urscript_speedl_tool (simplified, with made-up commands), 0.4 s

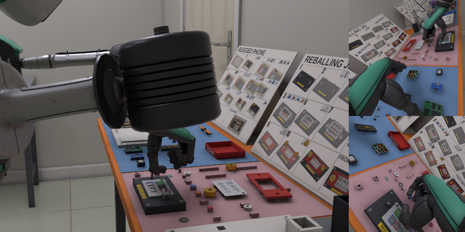R -8 297 812, 3 100 1, 80 -3 60, 10, tips 17 29 106, 18 65 108, 6 44 74, -10 40 66, -22 39 59. L -66 245 1072, 7 96 -29, -79 23 57, 96, tips 15 12 123, 21 -106 124, 4 -106 125, -13 -107 122, -28 -104 102. Base. Camera 335, 0 21 98, 100 0 0

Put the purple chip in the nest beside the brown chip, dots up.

right: speedl(in_tool([0.084, 0.109, 0.010, 0.00, 0.03, -1.29]), a=5)
right: rq_move(228)
right: set_thumb([0.000, 0.000, 0.000])
right: set_index([0.000, 0.000, 0.000])
right: set_middle([0.000, 0.000, 0.000])
right: set_ring([0.000, 0.000, 0.000])
right: set_little([0.000, 0.000, 0.000])
left: speedl(in_tool([0.000, 0.000, 0.000, 0.00, 0.00, 0.00]), a=5)
left: rq_move(0)
left: set_thumb([0.000, 0.000, 0.000])
left: set_index([0.000, 0.000, 0.000])
left: set_middle([0.000, 0.000, 0.000])
left: set_ring([0.000, 0.000, 0.000])
left: set_little([0.000, 0.000, 0.000])
set_base([0.000, 0.000, 0.000])
